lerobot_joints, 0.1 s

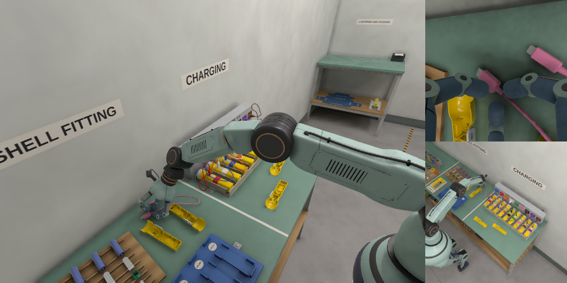R joints -9 65 51 39 40 102, 715 221 16, 29 47 -83, -42 -72 -56, 19, tips 0 -17 133, 15 9 132, -15 9 132. Torso joints 268. Base. Camera 171 523 679, 52 -67 -53, -80 -59 -4
{"j1.pos": -8.5, "j2.pos": 64.8, "j3.pos": 50.8, "j4.pos": 39.2, "j5.pos": 40.3, "j6.pos": 101.7, "grip.pos": 13, "thumb_x.pos": 0.0, "thumb_y.pos": -17.4, "thumb_z.pos": 132.7, "index_x.pos": 15.0, "index_y.pos": 8.8, "index_z.pos": 132.4, "middle_x.pos": -15.3, "middle_y.pos": 8.7, "middle_z.pos": 132.5, "t1.pos": 268.1, "forward.pos": 0.0, "left.pos": 0.0, "turn_left.pos": 0.0}

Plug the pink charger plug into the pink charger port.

{"j1.pos": -8.9, "j2.pos": 66.4, "j3.pos": 48.9, "j4.pos": 38.1, "j5.pos": 40.3, "j6.pos": 103.5, "grip.pos": 14, "thumb_x.pos": 0.0, "thumb_y.pos": -16.8, "thumb_z.pos": 132.9, "index_x.pos": 14.9, "index_y.pos": 8.8, "index_z.pos": 133.1, "middle_x.pos": -15.1, "middle_y.pos": 8.5, "middle_z.pos": 132.3, "t1.pos": 268.0, "forward.pos": 0.0, "left.pos": -0.1, "turn_left.pos": 0.0}
